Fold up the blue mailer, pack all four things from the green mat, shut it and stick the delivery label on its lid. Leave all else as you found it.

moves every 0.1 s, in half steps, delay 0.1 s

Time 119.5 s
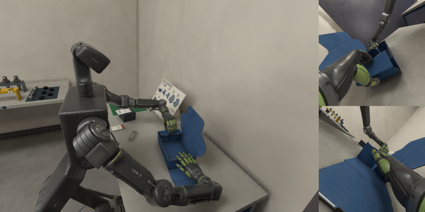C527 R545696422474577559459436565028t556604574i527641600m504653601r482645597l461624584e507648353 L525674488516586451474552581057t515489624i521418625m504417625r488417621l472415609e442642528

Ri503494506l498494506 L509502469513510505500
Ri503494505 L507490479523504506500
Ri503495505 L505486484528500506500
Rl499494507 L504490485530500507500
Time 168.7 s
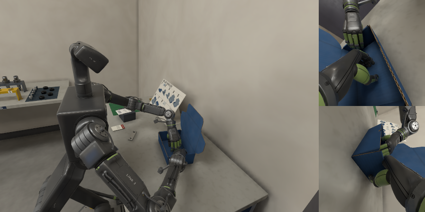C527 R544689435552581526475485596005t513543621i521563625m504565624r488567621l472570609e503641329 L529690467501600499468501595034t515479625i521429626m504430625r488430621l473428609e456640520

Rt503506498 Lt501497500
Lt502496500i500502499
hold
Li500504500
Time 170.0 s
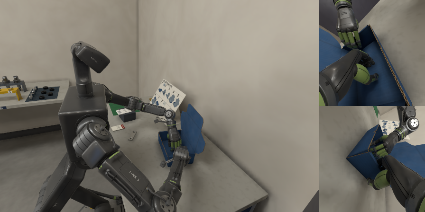C527 R544683434538590521477488596029t514528624i521571625m504571625r488571622l472573609e508635331 L529689468499600500469500595028t516474624i521432625m504430625r488430621l473428609e456639521

R492442502489498532500 L496406511499504498500t499501500i500499500
R491432500485498528500 L492404515500504500500t499502500
R488430495482498527500t500499500 L488412530500504500500i500498500
R488434486482498527500 L485426552500504500500
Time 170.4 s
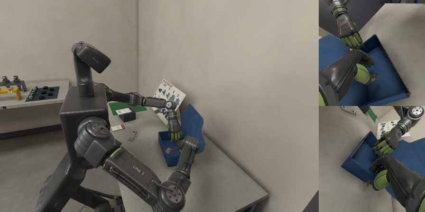C527 R542670434517598511477493597031t515524624i521570625m504570625r488570622l472572609e514628335 L528670472500600500472500596029t515475624i521431625m504430625r488430621l473428609e456632526

R488444470483498529500 L482448571500504500500t500501500i500499500
R487458464484498526500 L478466582500506500500e474470533
R492476475490498516500 L476476588e471472532
L477480580501504502500e473484522
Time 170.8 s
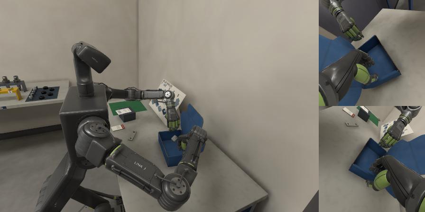C527 R539661427500600501476499597031t515524624i521570625m504570625r488570622l472572609e516622336 L524662489501600500475500597031t515476624i521430625m504430625r488430621l473428609e450625533

L486488547e491492509
R497500499
L499500498500500500500
hold
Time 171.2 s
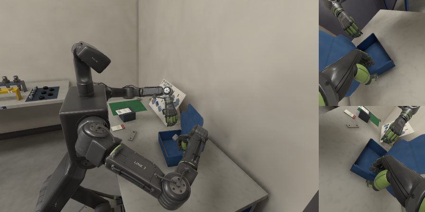C527 R539661427499600501476499597031t515524624i521570625m504570625r488570622l472572609e517622336 L522660495500600500477500597031t515476624i521430625m504430625r488430621l473428609e448625534

hold
hold
R497498499
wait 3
Lt500505501i500494501m500497500r500501500
Lt499516502i501484502m500487502r500514493l501507498
Lt500527501i502472501m501475502r501526476l505524488
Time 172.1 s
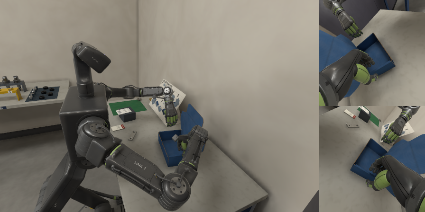C527 R539661427499600501476499597031t515524624i521570625m504570625r488570622l472572609e516622336 L522660495500600500476500597036t515479625i521427626m504429625r488430621l473428609e448625534

Lt500530498i502474498m502470500r502528456l506532469
Li501483497m502476498r502515454l505524460
Li501491497r501504474l501509467
Ll500501481
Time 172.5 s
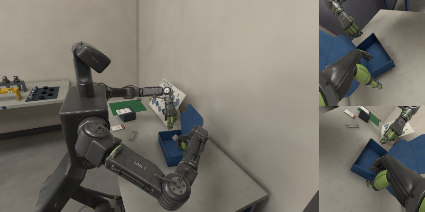C527 R539661427499600501476499597031t515524624i521570625m504570625r488570622l472572609e516622336 L522660495500600500476500597096t515510624i523398625m506396626r490461572l479462573e448625534

Lr500500498
Lt500501500i500499500r500499497l500500496
Lr500500498
R493496490 L489498501t500494501i500510501m500507500r500500498
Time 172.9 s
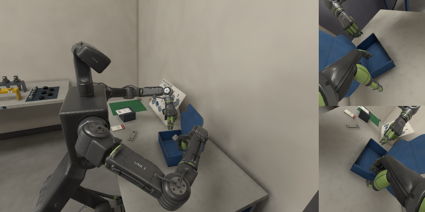C527 R539661427499600501476499597031t515524624i521570625m504570625r488570622l472572609e516622336 L522660495500600500476500597096t515512623i524394624m506394625r490460567l478462560e448625534

R472492462 L450498511500496500500t500487501i500509501m500512500r500500499
R451488433e469486428 L411498524500492500500t500487501i500507501m500512500
R440486420e458482416 L393498528500492500500t500496501i500505500m500505500
R439486418503500501500e452478417 L391498527498492501500m500503500
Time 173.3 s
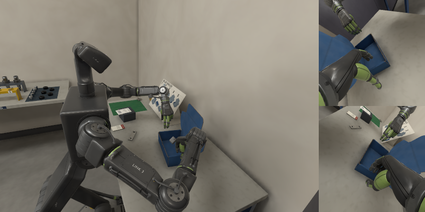C527 R531660415500600501476499597031t515524624i521570625m504570625r488570622l472572609e510620323 L507661500501600500472500596079t515499626i524404625m506406625r490460566l478461559e432624541

R442488419505500502500 L393500528498492501500t500502498
R444490418508500503500 L396500529498492501500t500499499
R446488418509500505500 L398498528498492501500t500497499
R444488418509500505500 L396498529500490500500t500497500i500502500m500502500
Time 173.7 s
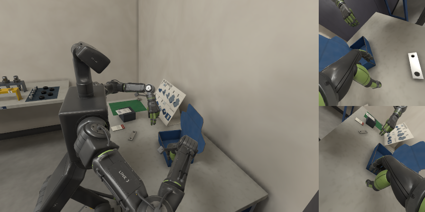C527 R520658400499600506476494597031t515524624i521570625m504570625r488570622l472572609e495614304 L487661505500600499467501594078t515501624i524407625m506407625r490460566l478461559e407615547

R444488418511502504500 L394498530500490500500t500498500i500501500m500501500
R444488418511502504500 L393500528498492501500i500500501
R444486418511500504500 L395500527498494501500i500499500m500499500
R451488428511500504500 L396500529498492501500e422394460
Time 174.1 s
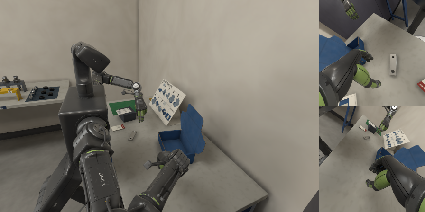C527 R508655383497599513477486596031t515524624i521570625m504570625r488570622l472572609e474598291 L465661512501600499461501592075t515498624i524408626m506408625r490460566l478461559e385592543

R472492458 L396498529498492501500
R491498487 L396500529500492500500
L397504531501492502500
L404512527499492503500
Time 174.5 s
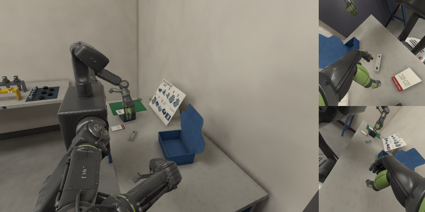C527 R502654375496598517478482596031t515524624i521570625m504570625r488570622l472572609e467592289 L442661518501600499455502589076t515498624i524408625m506407625r490460566l478461559e370574532

L426542521
L453564514
L479546508
L495514503
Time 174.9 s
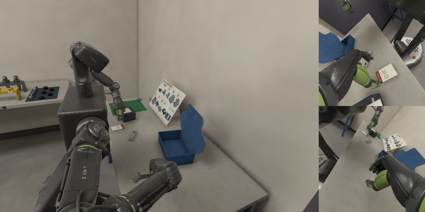C527 R502654375496598517478483596031t515524624i521570625m504570625r488570622l472572609e468592289 L428671522501600498452502588076t515498624i524408625m506407625r490460566l478461559e367574530

hold
hold
hold
hold
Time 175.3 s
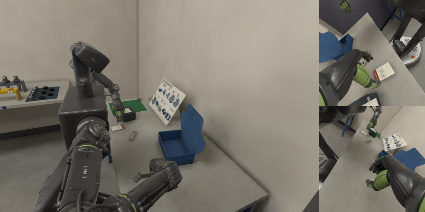C527 R503654375496598517477483596031t515524624i521570625m504570625r488570622l472572609e468592289 L428671522501600498452502588076t515498624i524408625m506407625r490460566l478461559e367574530

R502500499 L503500501
L505500502
hold
R502500499
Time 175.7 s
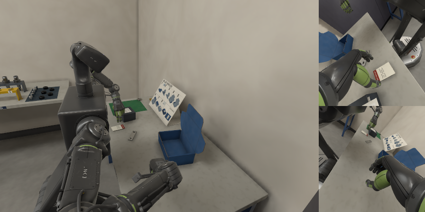C527 R503654375496598517477483596031t515524624i521570625m504570625r488570622l472572609e468592289 L429672522500600498452502588076t515498624i524408625m506407625r490460566l478461559e368574530

hold
hold
L500520500
L500552500
L499572498499498498500
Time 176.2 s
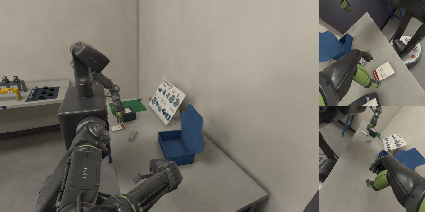C527 R503654375496598517477483596031t515524624i521570625m504570625r488570622l472572609e468592289 L429679522501600498452502588076t515498624i524408625m506407625r490460566l478461559e369577533

L498576501
L498564501
L500544500
L502522499
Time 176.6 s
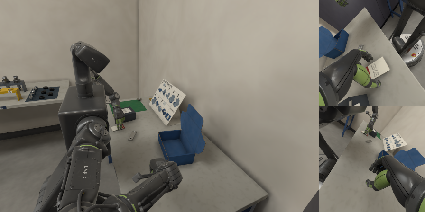C527 R503654375496598517477483596031t515524624i521570625m504570625r488570622l472572609e468592289 L428691522501600498451503587076t515498624i524408625m506407625r490460566l478461559e374585538

L502506499
hold
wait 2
L500502500
L500504500
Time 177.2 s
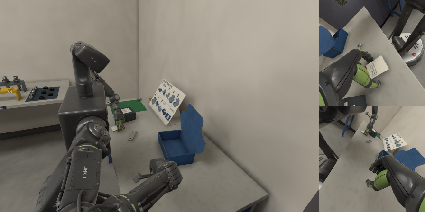C527 R503654375496598517477483596031t515524624i521570625m504570625r488570622l472572609e468592289 L428692522501600498451502587076t515498624i524408625m506407625r490460566l478461559e375586538

L502502499
hold
hold
Lt500494500i500506500m500505500
hold
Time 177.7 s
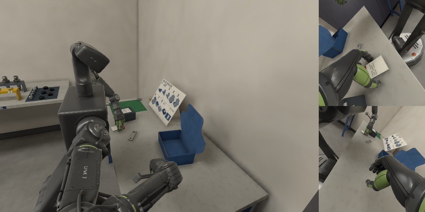C527 R503654375496598517477483596031t515524624i521570625m504570625r488570622l472572609e468592289 L428692522501600498451502587076t515499624i524408625m506408625r490460566l478461559e375586538

Lt500494500i500506500m500505500
Lt500493500i500506500m500505500
Lm500505500
Lt500493500i500505500m500505500
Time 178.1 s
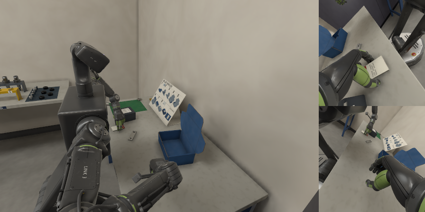C527 R503654375496598517477483596031t515524624i521570625m504570625r488570622l472572609e468592289 L428692522501600498451502587064t515494624i524416625m506414625r490460566l478461559e375586538

Lt500494500i500505500m500505500
Lt500494500i500505500m500505500
L502500499t500494500i500505500m500505500
Lt500499500i500499500m500505500
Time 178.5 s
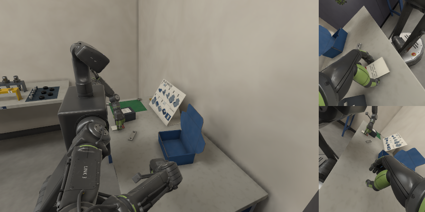C527 R503654375496598517477483596031t515524624i521570625m504570625r488570622l472572609e468592289 L429692522501600498451502587056t515492624i524421625m506421625r490460566l478461559e375586538

Lt500496500i500501500m500501500
L500500500t500491500i500503499m500502499r500500498l501499498
Lt500490500i500504500r500500497l501499497
Lm500503499r500500497
L502498499r500500497l501500498
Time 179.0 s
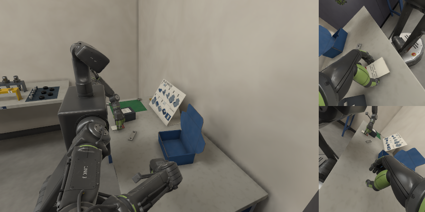C527 R503654375496598517477483596031t515524624i521570625m504570625r488570622l472572609e468592289 L428692523501600498451502587054t515490624i524421625m506420625r490460563l479460557e375586538

L502488499t501491500i499504500r500500497l500500498
L502474499m500504500r500500497l500500498
L502454499
L502438499r500499498l500499498
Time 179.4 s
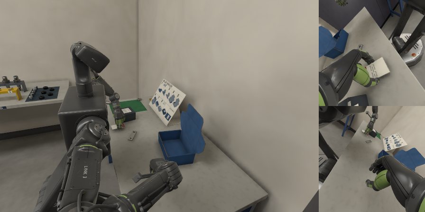C527 R503654375496598517477483596031t515524624i521570625m504570625r488570622l472572609e468592289 L429685522501600498451502587054t515490624i523421626m506420625r490460560l479460554e372582536

L500430500
L500434500
L502458499r500499498l500499499
hold
